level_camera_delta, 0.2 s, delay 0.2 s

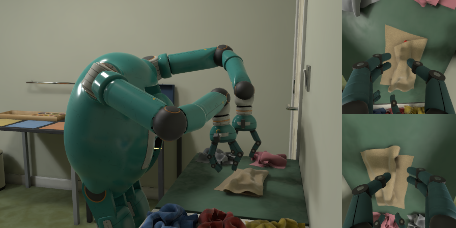R 186 402 1239, 12 99 -5, -93 13 34, 34, tips 0 -26 145, 12 25 146, -12 25 146. L 272 392 1369, 2 100 -5, 95 -4 -31, 33, tips 0 26 146, 12 -25 146, -12 -25 147. Base. Camera 1299, 0 17 98, 100 1 0

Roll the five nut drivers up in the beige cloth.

R494476495504494511501t500500500i500500500m500500500 L495483543504497501501t500500500i500500501m500500500 B500500500
